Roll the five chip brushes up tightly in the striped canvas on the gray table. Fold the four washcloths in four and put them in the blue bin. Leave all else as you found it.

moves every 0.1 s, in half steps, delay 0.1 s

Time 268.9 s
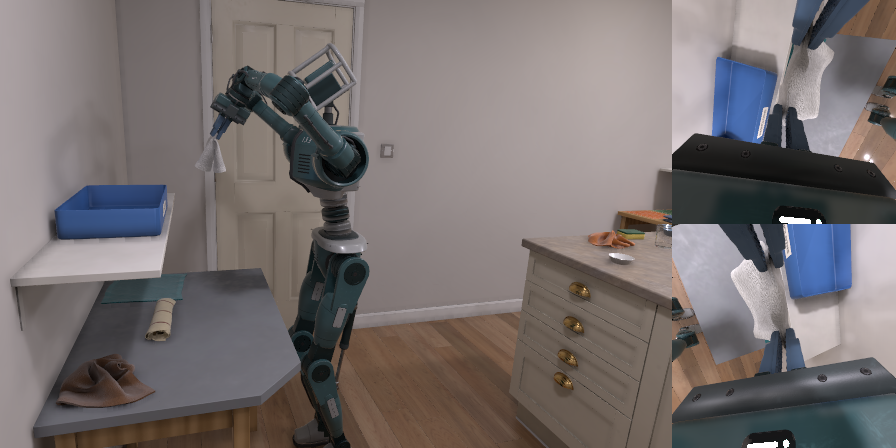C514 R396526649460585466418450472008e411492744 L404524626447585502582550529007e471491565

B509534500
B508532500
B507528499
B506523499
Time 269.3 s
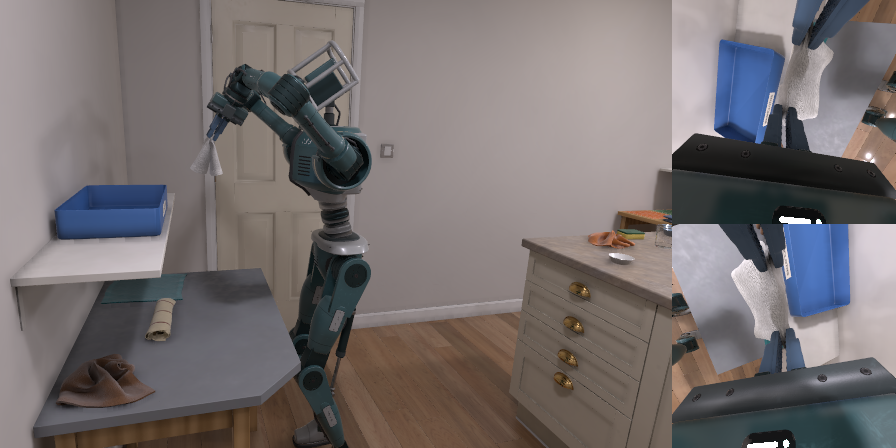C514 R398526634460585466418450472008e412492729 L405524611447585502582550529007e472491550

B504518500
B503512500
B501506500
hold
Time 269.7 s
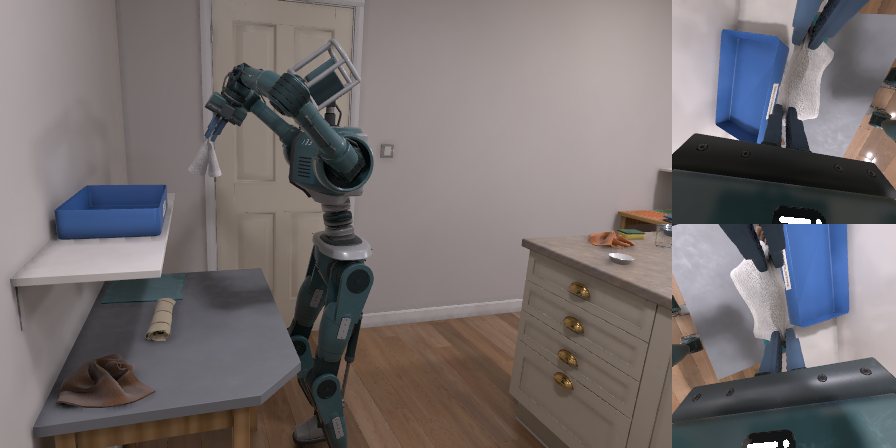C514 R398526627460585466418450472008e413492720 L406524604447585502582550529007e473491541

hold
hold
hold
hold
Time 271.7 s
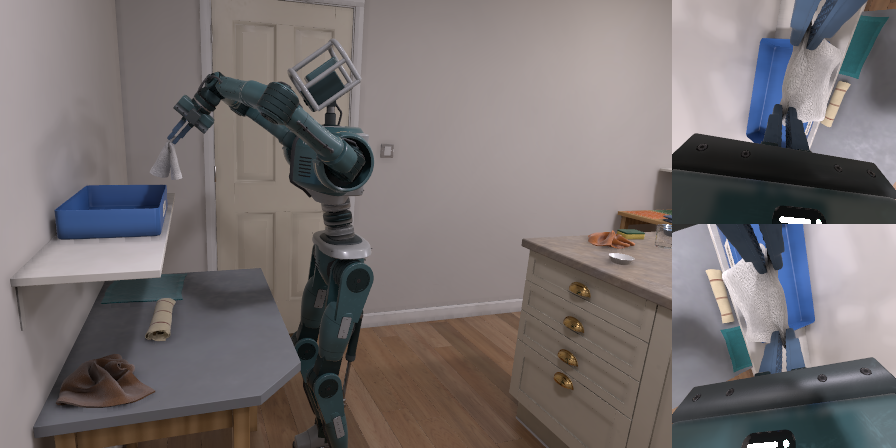C514 R370528617444574462429434476007e408496714 L377526595432574498571566524007e466497542

R427506473495500511500e488516473 L426506475495500511500e473516512
R428504476495500511500 L430504477498500510500e472516514
R430502477495500511500 L430504477498500510500e472518514
R430504477498502510500 L428506476498500510500e471520518
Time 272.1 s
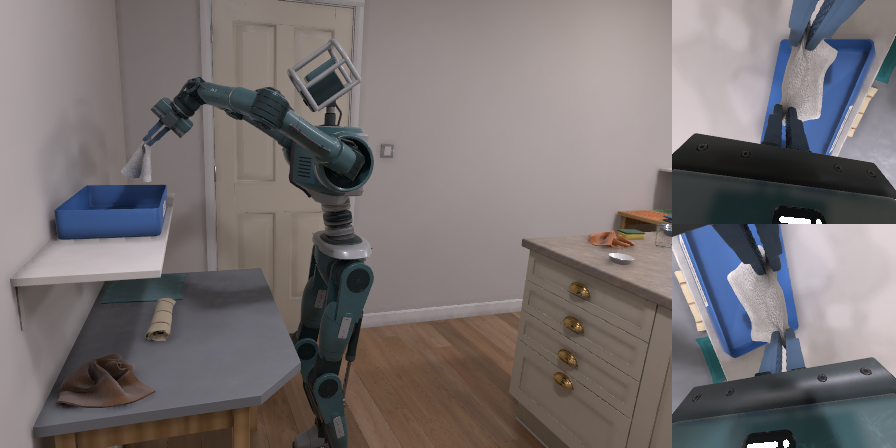C514 R354529612439568460434428478007e405499708 L362528589427568496566572522007e460500545

R428504476498502510500 L428506476498502510500e472520521
R430506475496500509500 L431506477496502509500
R445516481497500507500 L444516483497500507500
R460526487498500506500 L460526487498500506500
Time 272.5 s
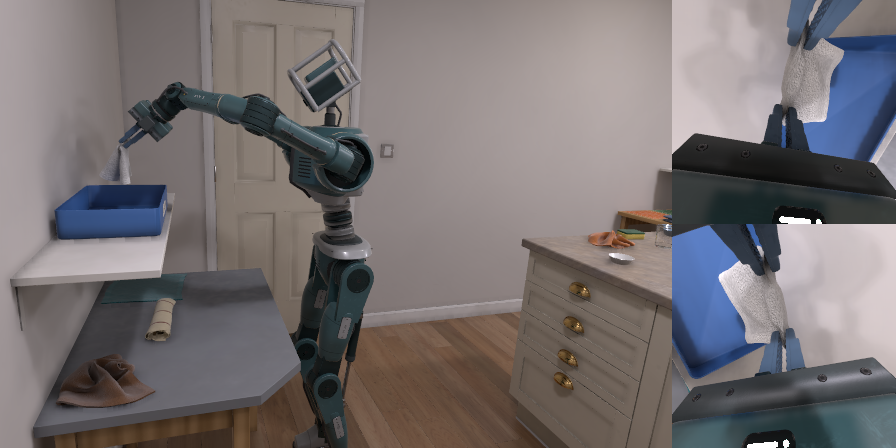C514 R340531607435564459438424480007e403504700 L347529584423564495562576520007e454505549

R465530490498500506500 L468532489499500506500
R468532489 L468532489
R468532489498502504500 L467532490498500504500
R467534490498502504500 L467532490498500504500
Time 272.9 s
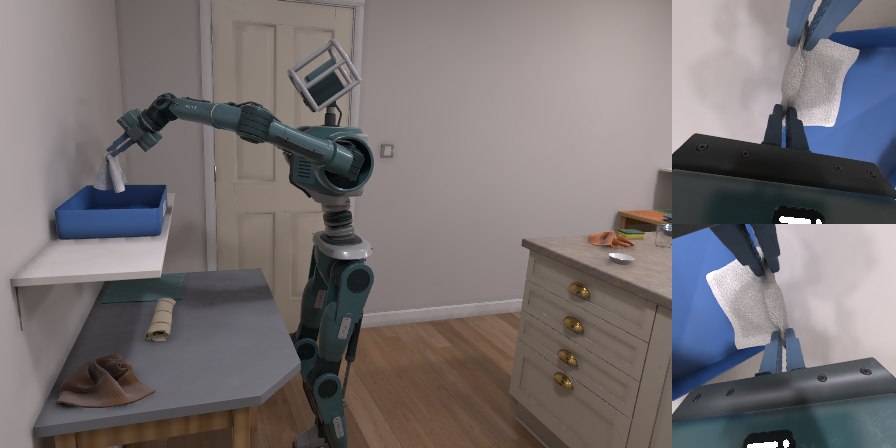C514 R332538604433562458440422480007e401509696 L339536582421562495560578519007e449510552

R475538492 L477538492
R484544496e494516493 L484546496
R489548495 L489548495
R491544496 L491544496
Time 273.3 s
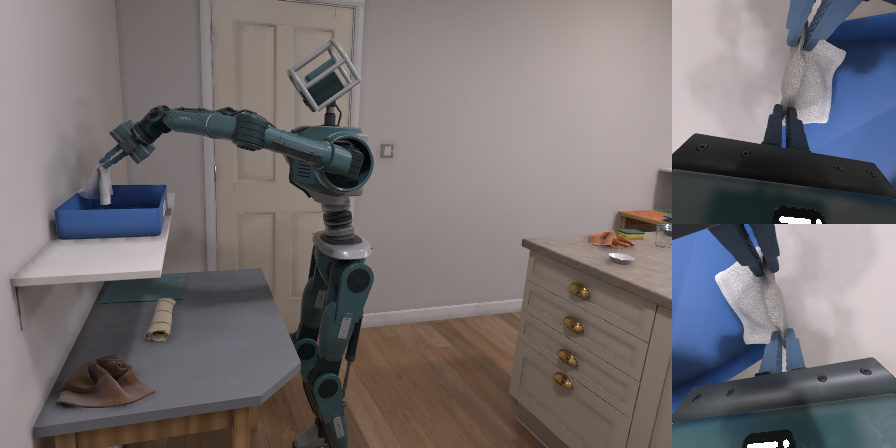C514 R328546603432561458441421481007e399513693 L335545580421561494559579519007e446515553

R494530498 L494528498
L498510499
hold
hold
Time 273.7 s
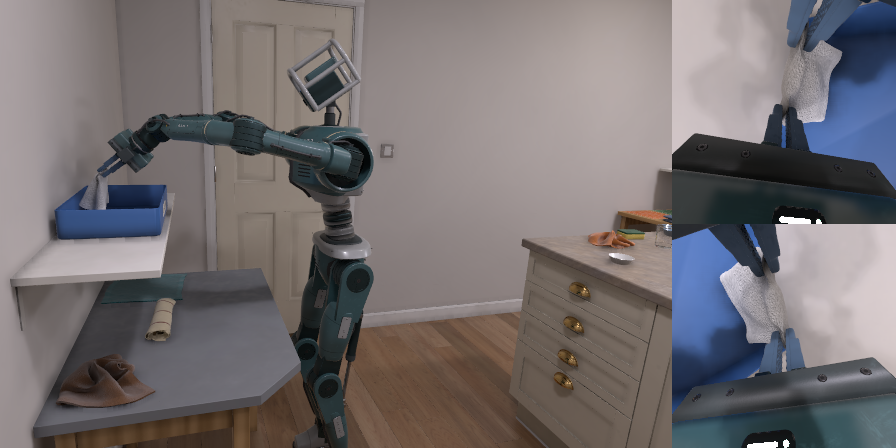C514 R327552602432561458441421481007e398516692 L334550580421561494559579519007e445518553

hold
hold
hold
hold
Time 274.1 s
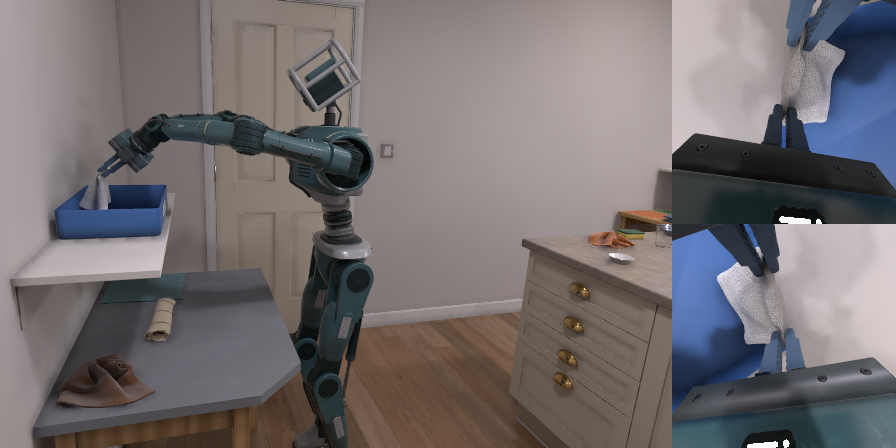C514 R327552602432561458441421481007e399516692 L334550580421561494559579519007e445518553

hold
hold
hold
hold
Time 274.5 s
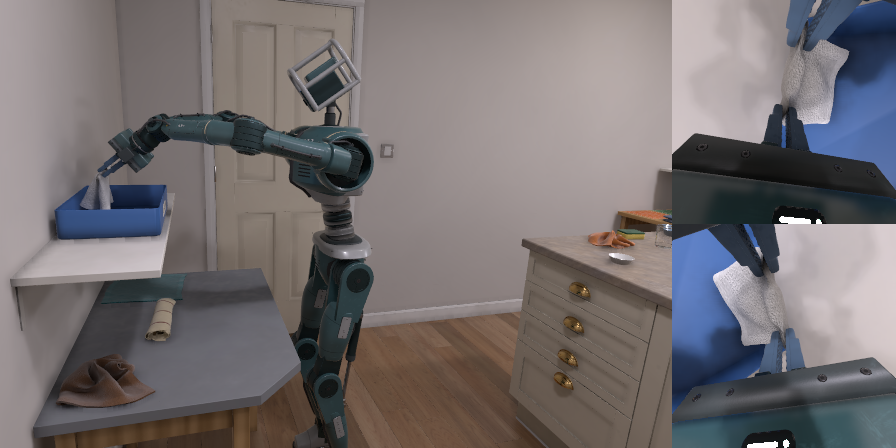C514 R327551602432561458441421481007e399516692 L334550580421561494559579519007e445518553

hold
hold
hold
hold
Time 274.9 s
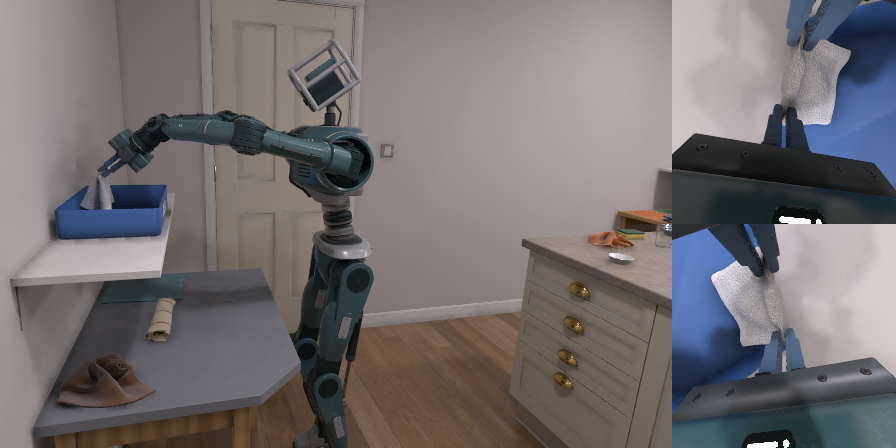C514 R327551602432561458441421481007e399516692 L334550580421561494559579519007e445518553

hold
hold
hold
hold
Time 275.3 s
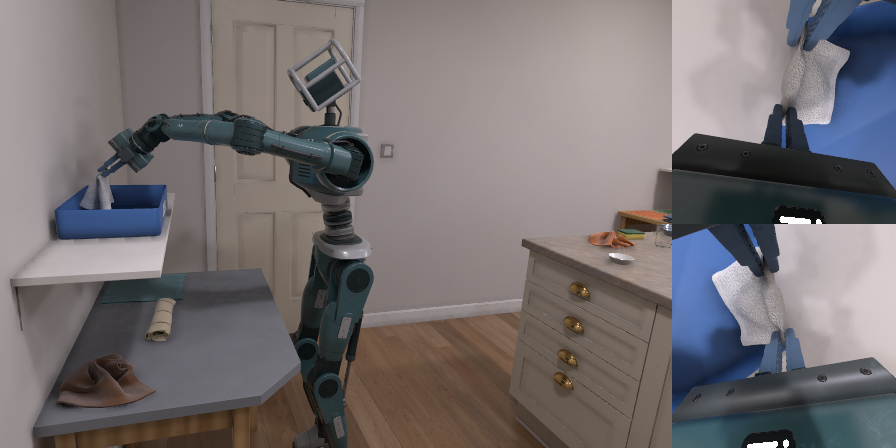C514 R327551602432561458441421481007e399516692 L334550580421561494559579519007e445518553

hold
hold
hold
hold
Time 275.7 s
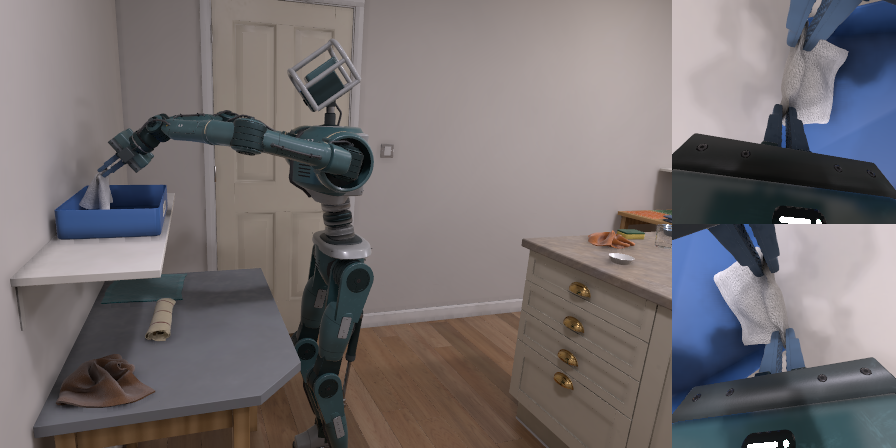C514 R327551602432561458441421481007e399516692 L334550580421561494559579519007e445518553

hold
hold
hold
hold
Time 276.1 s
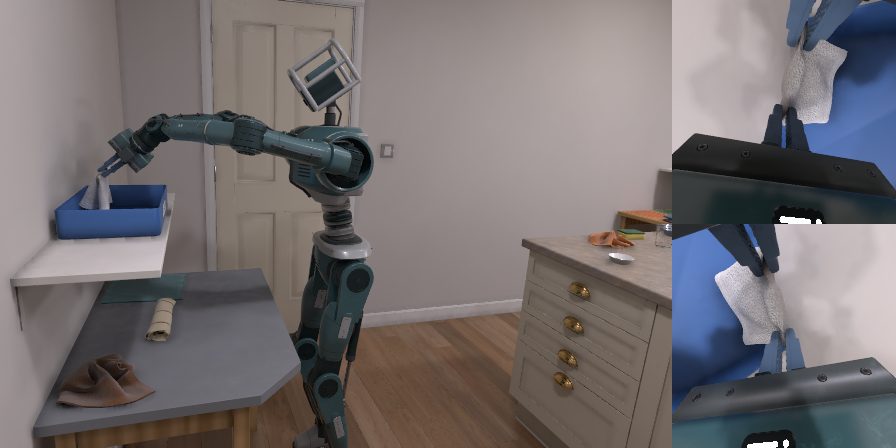C514 R327551602432561458441421481007e399516692 L334550580421561494559579519007e445518553

hold
hold
hold
hold
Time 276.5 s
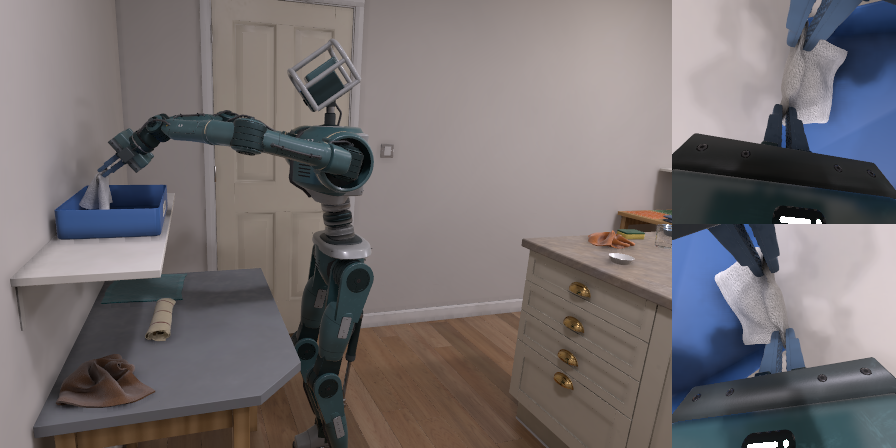C514 R327551602432561458441421481007e399516692 L334550580421561494559579519007e445518553

R490500498 L490500498
R479502493 L481502494
R475504492 L477506492
R477506492 L477506492
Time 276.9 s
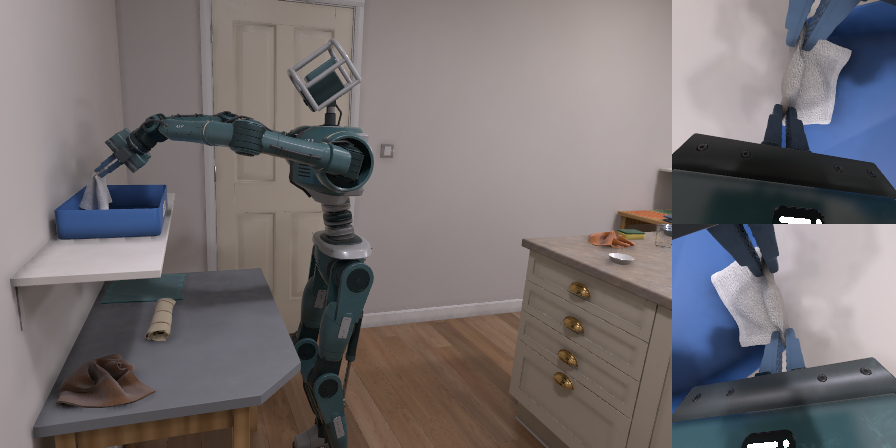C514 R324552601432561458441421481007e398517691 L331550579421561494559579519007e444519554

R489508495500500500500 L489506495500500500500
R500512500501500498500 L500512500501500498500e498498504
R504516502502500496500 L504516500502500496500
R506516502502500494500 L506514502502500494500
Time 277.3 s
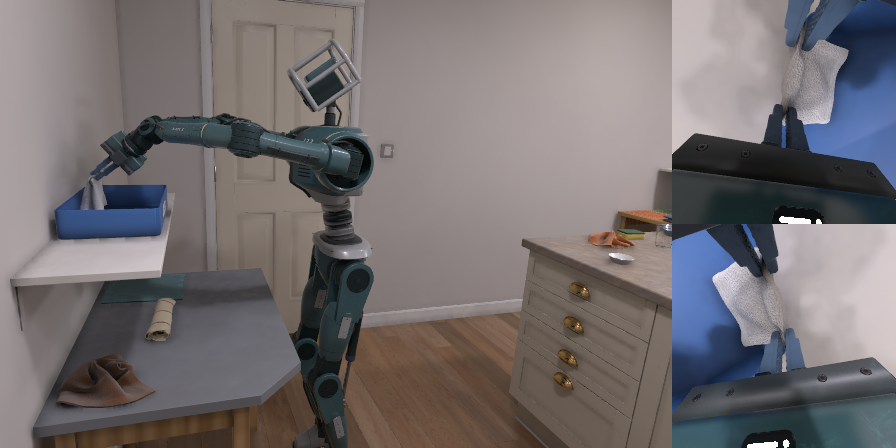C514 R322554601433562459440422481007e398519688 L329553578421562495560578519007e443520557

R511514505501500492500 L511514505503500493500
R521510507503500488500 L519512506503500488500
R525510508504500486500 L525510508504500486500
R525510508505500487500 L527510509504500486500
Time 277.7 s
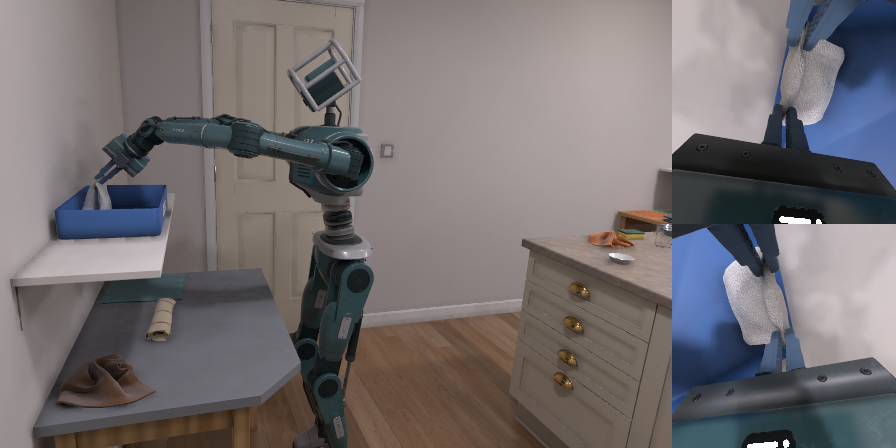C514 R325557602438567460435427479007e398520689 L332555579426567496565573521007e443521556

R527518509506500485500e501490503 L528518510505500483500
R528522510506500481500 L528524510506500481500
R530526511507500479500 L530526511507500479500
R533528510507498479500 L533526510507500479500
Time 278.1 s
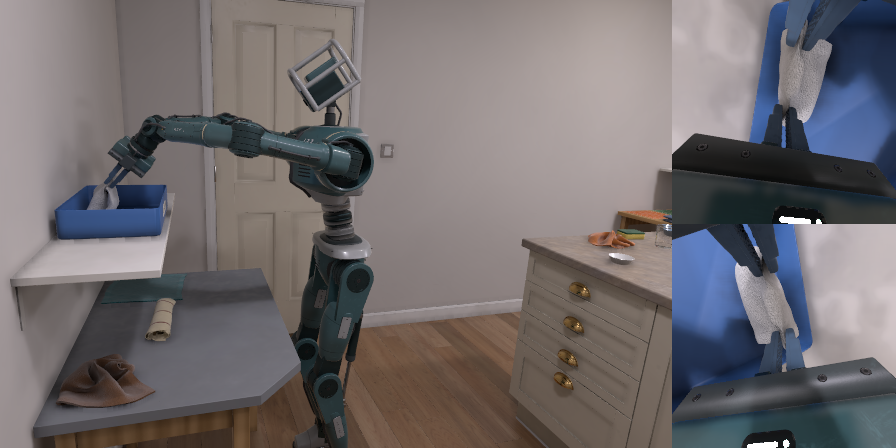C514 R331561604446576463426436477007e398518690 L338559581435576499573564524007e444520555

R533530510508498477500 L533530510508500477500
R532532511508500475500 L532532511508500475500
R532534511508500475500 L532532511508500475500
R530532511508500475500 L532532511508500475500
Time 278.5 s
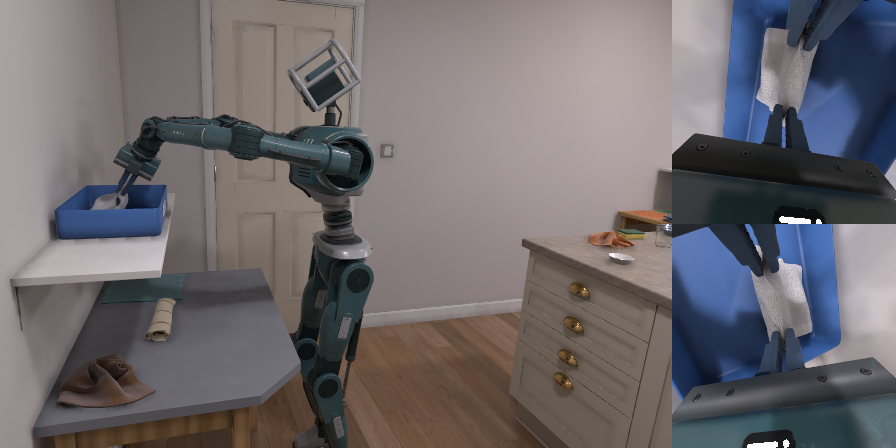C514 R338567606460586467417451473007e398520690 L345565584448586504583549527007e443522555

R527528509507500479500 L528530510507500479500
R523524508505500483500 L525524508505500483497
R521522507504500484500 L521520507504500484500
R521520507506500485500 L521520507504500484500
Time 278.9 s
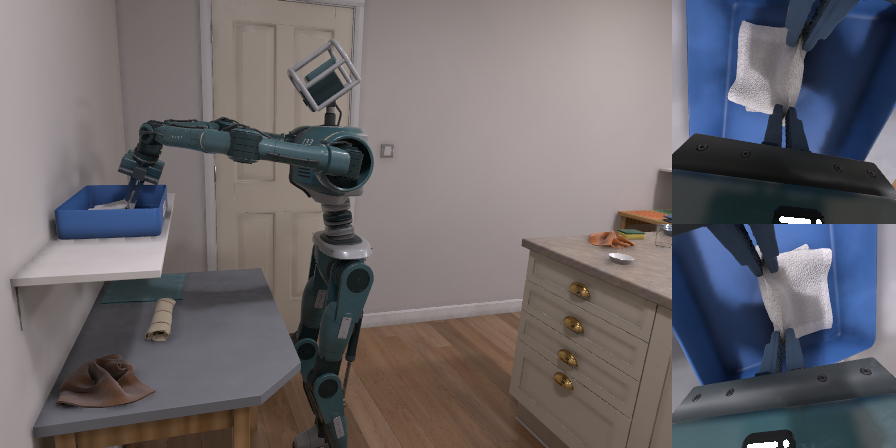C514 R344573608473592471411465471007e397523689 L351571586461592508589535529006e442524556

R521520507506500485500 L521520507504500484500e498502506
R519518506504500484497 L520518504504500484500
R511512505 L512510503
R504504502502500496500 L506506502502500496504
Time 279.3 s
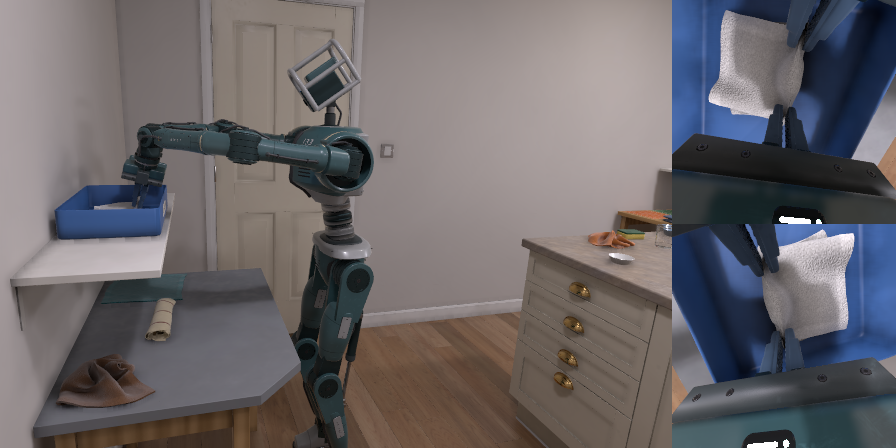C514 R348577609483595474408475470006e397525688 L355575587471595511592525530006e442525557

L502500501501500498500
L500500500
hold
hold
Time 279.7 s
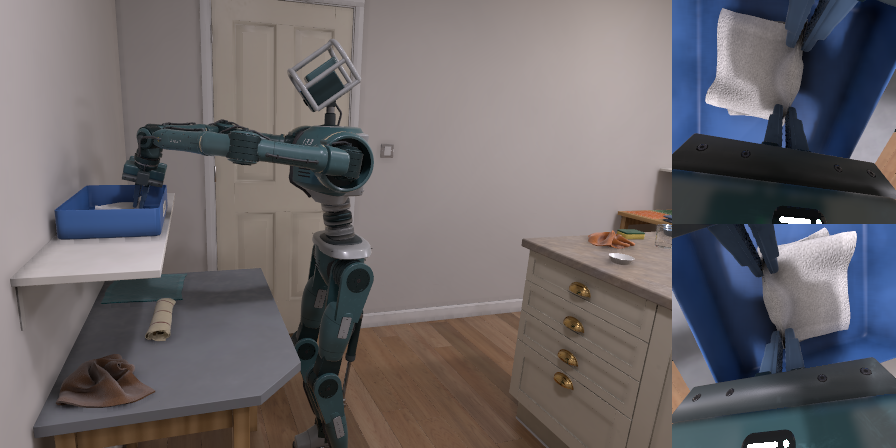C514 R348577609483595474408476470006e397525687 L355576587472595511592524530006e441526557

hold
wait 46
R502500501500500500504 L500500500500500500510
R502500501500500500514 L503500499500500500514
R501500503
